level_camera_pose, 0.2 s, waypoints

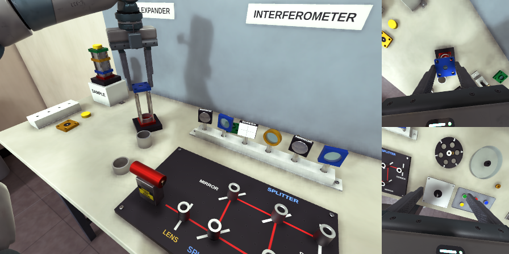R 465 157 52, 0 100 0, 92 0 -39, 128. L -166 230 576, -1 100 5, 90 -1 43, 56. Base. Head 23 35. Camera 396, 0 57 82, 100 0 0
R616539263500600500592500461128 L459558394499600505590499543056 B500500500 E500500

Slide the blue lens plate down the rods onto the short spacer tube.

L459558394498600505590499544048
